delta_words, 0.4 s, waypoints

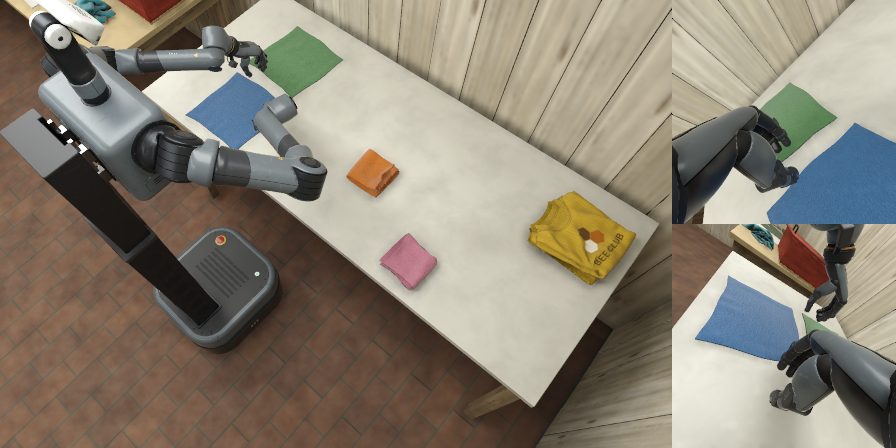R -264 1345 1032, -1 100 0, -40 0 92, 31, tips 17 23 124, 26 71 124, 6 70 125, -15 71 121. L -344 1328 1265, -1 100 0, -79 -1 -62, 32, tips 17 -22 124, 26 -70 125, 6 -71 124, -15 -71 121. Base. Camera 2230, -4 90 44, 100 4 0

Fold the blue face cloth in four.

R right 1 near 1 open 1t500500500i500500500m500499499r500500500 L right 1 up 1 near 1 cw 1 open 1t500500500i500500500m500499501r500500500 B500500512
